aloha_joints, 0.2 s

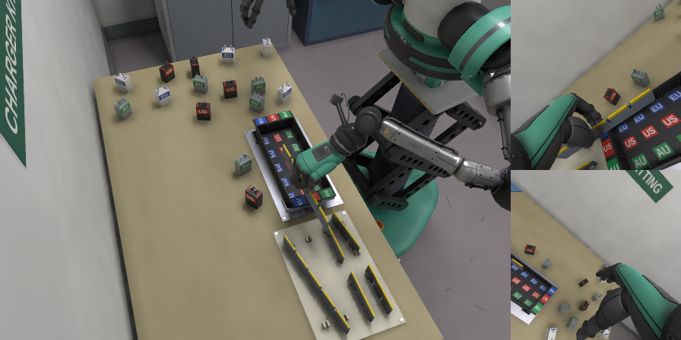R joints 116 52 -73 121 80 -97 67, 451 -128 1132, 0 0 -100, 100 0 0, 96, tips 15 -12 123, 21 106 124, 4 106 125, -13 107 122, -28 104 102. L joints 55 64 -51 125 41 -72 53, 511 209 905, 10 0 -100, -99 6 -10, 0, tips 16 -40 124, 24 -54 125, 7 -53 125, -10 -43 56, -22 -42 51. Torso joints 222. Base. Camera 857 701 1751, -24 -54 -80, -92 40 0
[0.954, 1.122, -0.888, 2.185, 0.719, -1.249, 0.918, 0.00, 0.016, -0.040, 0.124, 0.024, -0.054, 0.125, 0.007, -0.053, 0.125, -0.010, -0.043, 0.056, -0.022, -0.042, 0.051, 2.019, 0.900, -1.276, 2.115, 1.396, -1.697, 1.173, 1.00, 0.015, -0.012, 0.123, 0.021, 0.106, 0.124, 0.004, 0.106, 0.125, -0.013, 0.107, 0.122, -0.028, 0.104, 0.102, 0.222, 0.000, 0.000, 0.000]

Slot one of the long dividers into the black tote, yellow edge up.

[1.012, 0.979, -0.963, 2.202, 0.634, -1.370, 0.994, 0.00, 0.017, -0.054, 0.119, 0.022, -0.047, 0.123, 0.006, -0.047, 0.122, -0.010, -0.043, 0.055, -0.021, -0.041, 0.052, 2.024, 0.899, -1.272, 2.112, 1.401, -1.701, 1.171, 1.00, 0.015, -0.012, 0.123, 0.021, 0.106, 0.124, 0.004, 0.106, 0.125, -0.013, 0.107, 0.122, -0.028, 0.104, 0.102, 0.220, 0.000, 0.000, 0.000]
